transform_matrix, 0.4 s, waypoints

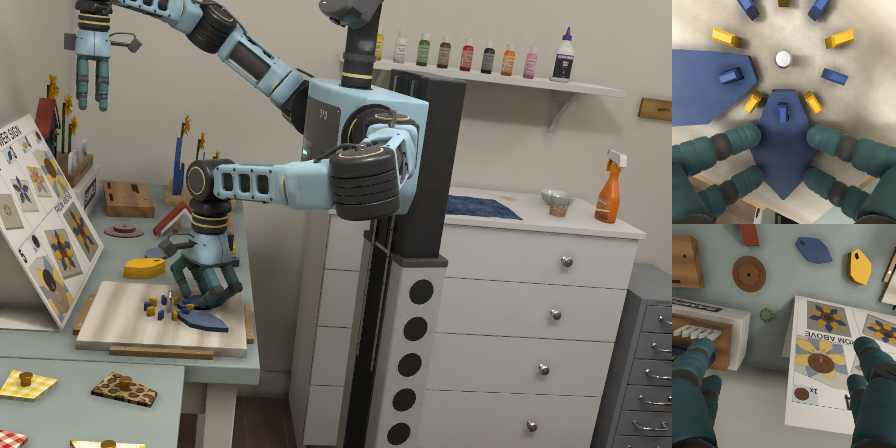R 545 -162 1152, 0 0 -100, 0 100 0, 112, tips 19 -66 131, 19 66 131, -19 66 131, -19 -66 131. L 373 217 866, 0 0 -100, 40 -91 0, 31, tips 19 23 109, 19 -24 110, -19 -24 110, -19 23 109. Base. Camera 632 1396 1355, -37 -89 -26, -93 35 12
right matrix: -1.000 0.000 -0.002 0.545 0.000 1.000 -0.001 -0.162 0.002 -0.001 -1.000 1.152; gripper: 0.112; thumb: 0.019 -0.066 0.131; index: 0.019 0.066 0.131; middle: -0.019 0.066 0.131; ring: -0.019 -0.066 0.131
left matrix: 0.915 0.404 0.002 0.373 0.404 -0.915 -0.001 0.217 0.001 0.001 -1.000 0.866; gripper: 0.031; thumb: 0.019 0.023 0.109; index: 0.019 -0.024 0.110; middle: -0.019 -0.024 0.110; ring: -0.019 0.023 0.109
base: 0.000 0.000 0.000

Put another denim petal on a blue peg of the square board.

left matrix: 0.914 0.405 0.000 0.373 0.405 -0.914 0.007 0.217 0.003 -0.007 -1.000 0.865; gripper: 0.032; thumb: 0.019 0.025 0.109; index: 0.019 -0.025 0.110; middle: -0.019 -0.025 0.110; ring: -0.019 0.025 0.110
